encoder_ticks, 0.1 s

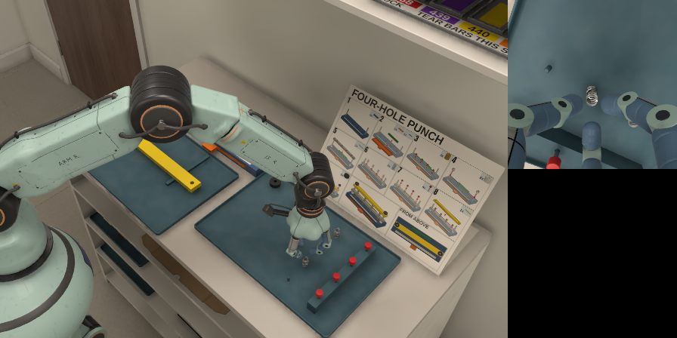R joints 38 55 75 4 47 -41, 478 -376 69, -1 1 -100, 100 1 -1, 21, tips 0 -19 146, 16 9 147, -16 9 146. Torso joints 319. Base. Camera -131 -816 1125, 49 48 -73, 70 -71 0
2477,2674,2902,2090,2585,1582,21,0,-19,146,16,9,147,-16,9,146,319,0,0,2048

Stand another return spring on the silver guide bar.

2479,2685,2902,2084,2567,1579,20,0,-19,146,16,9,147,-16,9,146,319,0,0,2048
